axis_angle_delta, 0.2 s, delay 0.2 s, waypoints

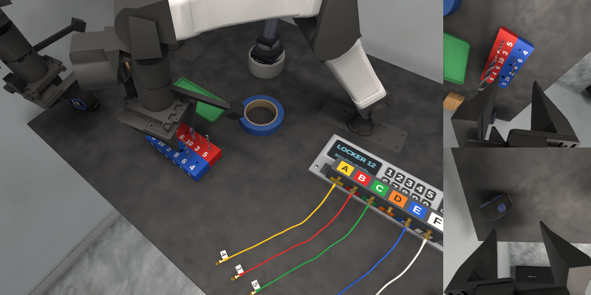R 399 -294 118, -2 -4 -100, -12 99 -3, 75. L 374 25 137, 4 -16 -99, 98 20 1, 57. Camera 557 279 575, -39 -34 -85, -57 82 -7

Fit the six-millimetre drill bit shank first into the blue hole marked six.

right position: 0.0 0.0 0.0
left position: 0.4 5.2 2.5; rotation: 0.11 -0.12 0.99 1.4; gripper: 7.5
